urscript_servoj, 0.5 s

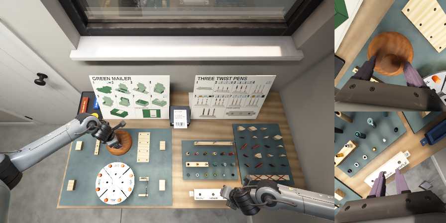R joints 26 70 -98 126 -31 -52 -35, 121 -280 981, 0 0 -100, -46 -89 0, 27. L joints 38 47 -76 86 -59 -30 -123, 382 288 937, 0 0 -100, -86 -50 0, 74. Torso joints 785. Base. Head 0 69. Camera 216 0 1812, 36 0 -93, 0 -100 0
servoj([0.4582, 1.2140, -1.7121, 2.2053, -0.5383, -0.9009, -0.6066]) # right
rq_move(181) # right
servoj([0.6716, 0.8213, -1.3329, 1.5076, -1.0313, -0.5299, -2.1544]) # left
rq_move(54) # left
set_torso([0.785])
set_base([0.000, 0.000, 0.0000])
set_head([0.0009, 1.1998])

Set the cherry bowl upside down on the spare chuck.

servoj([0.6721, 0.8199, -1.3330, 1.5087, -1.0329, -0.5321, -2.1523]) # left
rq_move(230) # left
